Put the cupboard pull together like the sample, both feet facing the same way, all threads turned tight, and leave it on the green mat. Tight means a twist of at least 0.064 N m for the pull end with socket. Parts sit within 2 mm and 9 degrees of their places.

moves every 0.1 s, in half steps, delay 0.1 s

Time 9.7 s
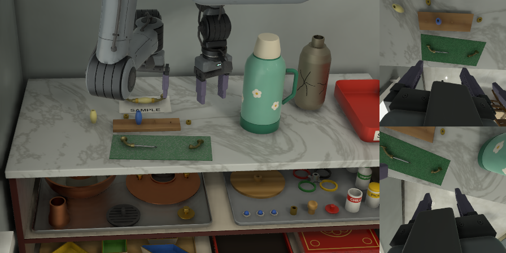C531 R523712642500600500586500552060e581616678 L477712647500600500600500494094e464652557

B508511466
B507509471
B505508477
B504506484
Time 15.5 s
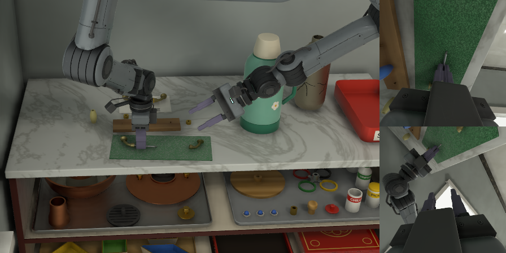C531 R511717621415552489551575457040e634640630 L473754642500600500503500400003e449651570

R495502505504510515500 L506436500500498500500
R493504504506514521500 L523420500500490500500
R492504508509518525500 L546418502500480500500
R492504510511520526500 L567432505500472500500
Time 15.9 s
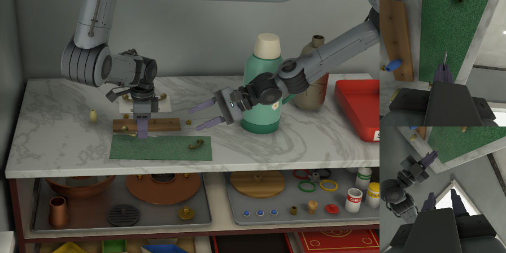C531 R510718622410543496540580456040e634642626 L475743642500600500506500400003e450649565

R494504510513520526500 L580452506500466500500
R495504512515522525500 L584464507500462500500
R495504512514524523500 L584472507500464500500
R494504510515526519500 L580476506500466500500
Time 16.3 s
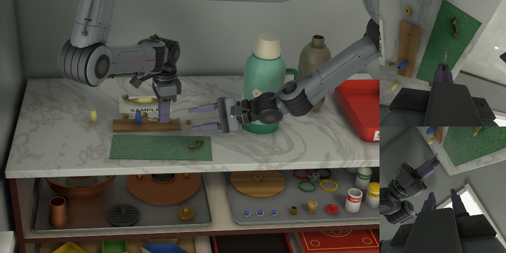C531 R509719624404524514516590460040e630648615 L492731644500600500531500405003e447650569

R495506512517528516500 L572478506500470500500
R497508511518528514500 L557482504500476500500
R497508511518528512500 L542486501500482500500
R497506511517528510500 L523492500499490498500
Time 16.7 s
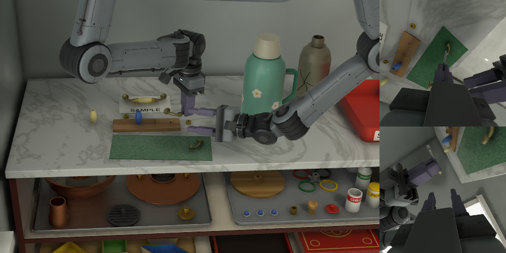C531 R508720627407508535497596471040e621653603 L508726645500600500552501415003e446654581

R497508511518530506500
R497510511519530501500
R497508511520530499500
R499508511517526495500
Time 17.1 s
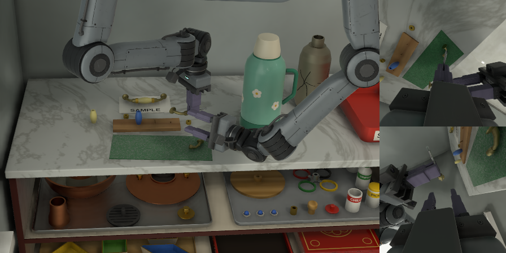C531 R507722629417497555487598486040e608657590 L511725645500600500556500417003e447655583

R500508506513522493500
R500508506511518493500e446502483
R500506506509514494500e454500489
hold
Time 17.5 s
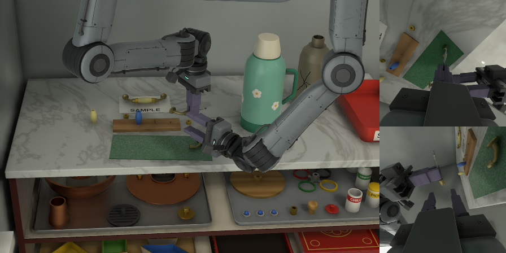C531 R507724631427493568490600500040e594657583 L511725645500600500556500417003e447655583

hold
hold
hold
R483498515
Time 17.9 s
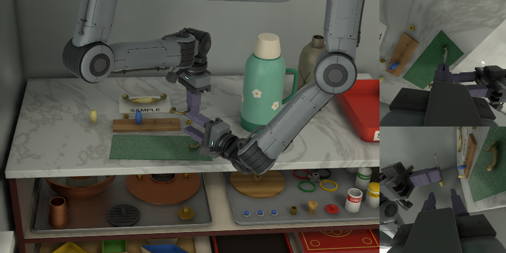C531 R507724631429493570492600502040e591657582 L511725645501600500556500417003e447655583

R471496530
R464494536501500502500
R467496531
R474496526
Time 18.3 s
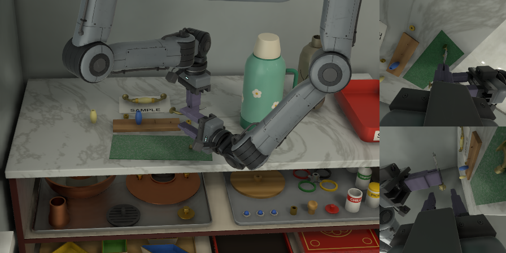C531 R502723637429492570491600502040e588658585 L511725645500600500556500417003e447655583

R483496521
R490500511500500500500
hold
hold
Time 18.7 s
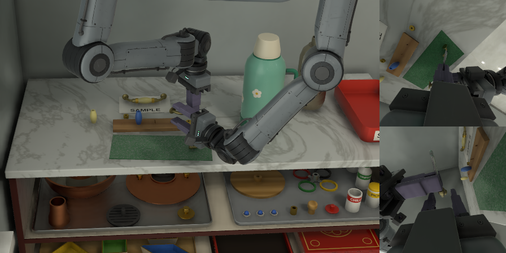C531 R497722641429492570491600502040e585658588 L511725645500600500556500417003e447655583

R502500499500500500460
hold
hold
hold
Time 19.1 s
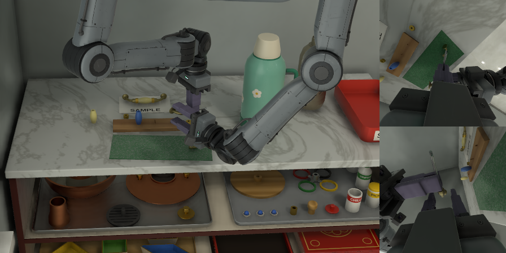C531 R498722641429492570491600502040e585658588 L511725645500600500556500417003e447655583

hold
hold
hold
hold
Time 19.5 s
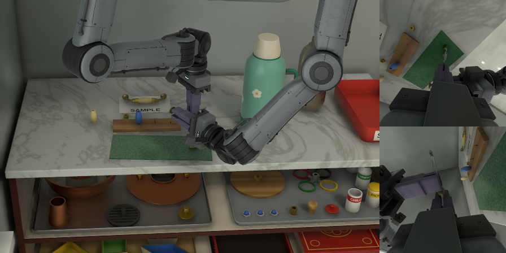C531 R498723641429492570491600502008e585658588 L511725645501600500556500417003e447655583

hold
hold
L500500500501500502522
hold
hold
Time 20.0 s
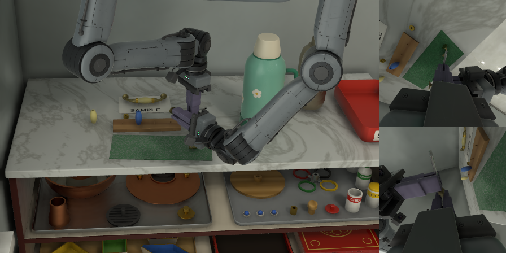C531 R498722641429492570491600502008e585658588 L511725645500600500556500417003e447655583

hold
hold
hold
hold
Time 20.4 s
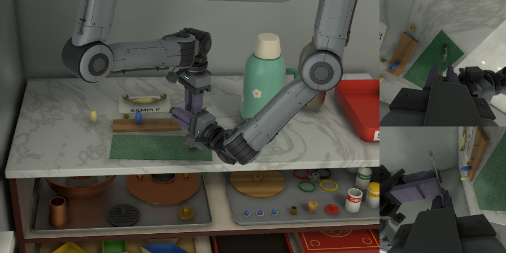C531 R498722641429492570491600502008e585658588 L511725645500600500556500417025e447655583

hold
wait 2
L500468500500500500507
R500500500501500498500 L497440503500498500500
R501500502506502492500 L476442521500486500500
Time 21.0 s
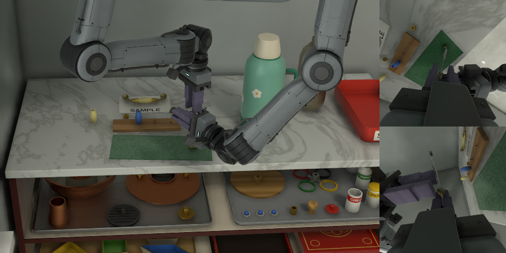C531 R498723641429492570491600502008e585658588 L511720645500600500556500417025e446654584

R505502505512502484500 L456462536498474501500
R507504504517504477500 L444488546498468501500
R512504505520504474500 L439510551500464500500
R511504503521504472500 L435520550500462500500
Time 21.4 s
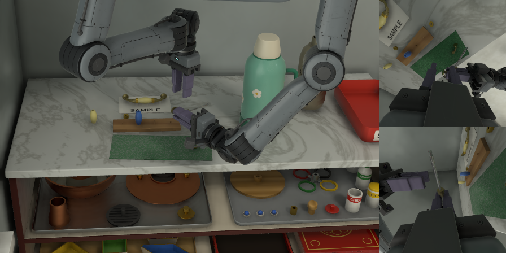C531 R499723642430494571505599513008e586658588 L501714653500600500571500430032e446654583

R511504503521504470500 L433522553500462500500
R510504506521504470500 L434524555502464499500
R510506508521504470500 L434528555502464501500
R510506506521502470500e508502516 L433534553501462502500
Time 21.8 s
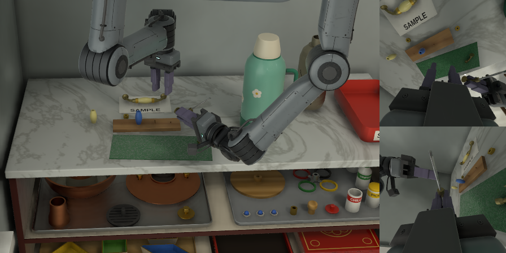C531 R501724643431499573528592528008e589659590 L486719665501600500588499453032e457656580

R510504506521502470500e511502518 L434538555501462502500
R512504507521502470500e512502513 L436542554501462502500
R511504503521502470500e511500511 L436544554501462502500
R509504504521500470500 L437544550500464500500
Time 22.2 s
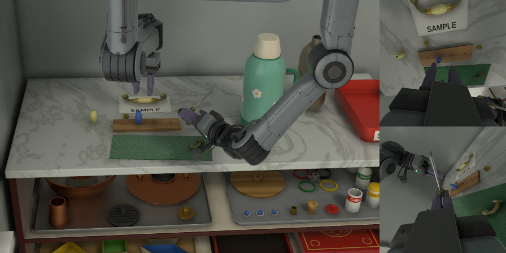C531 R504725644432503574548577541008e591659593 L471728676500600500598500481032e467658587

R510504506520500468500 L442542546500468500500
R510504506520500468500 L454532537502474501500
R510504506519500470500 L466522528502482501500
R512504505519500470500 L481514515501490502500
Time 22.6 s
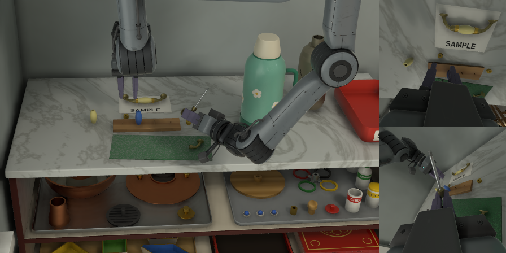C531 R506726645434508575565555552008e594659596 L460736686500600500600500504032e474659600

R512504505519500468500 L494506508
R511506503519500468500 L498502501500498500500
R510506506519498468500 L498500499
R510506506519498468500
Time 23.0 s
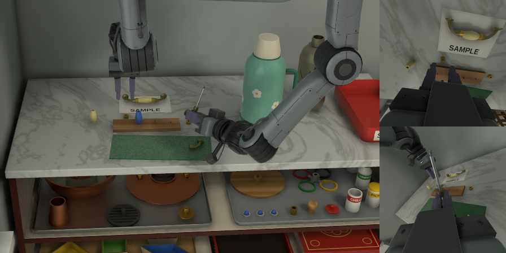C531 R508727646436512576575530558008e596659598 L458738687500600500600500507032e474659603

R512504507519498468500
R511504503519496468500
R512504505519496468500e509498520
R510504506515498471500
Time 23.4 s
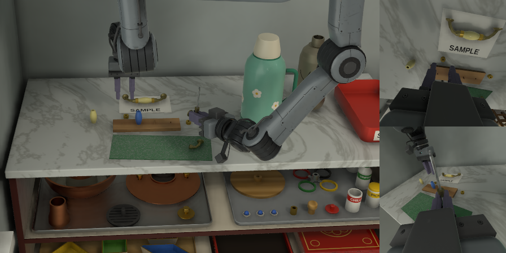C531 R511728647438517576578502563008e599659601 L458737687500600500600500507032e474659603

R507504504514498474500
R507504502511496479500
R507502502507498486500
R502500501504500493500
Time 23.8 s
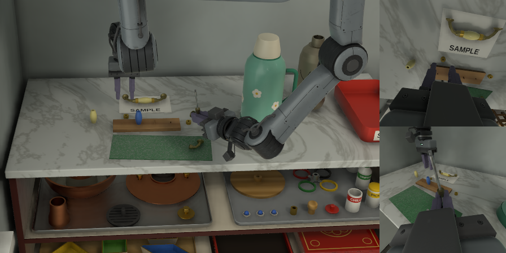C531 R513729648440521577575482564008e601659604 L458737687500600500600500507032e474659603

hold
hold
hold
L501528498
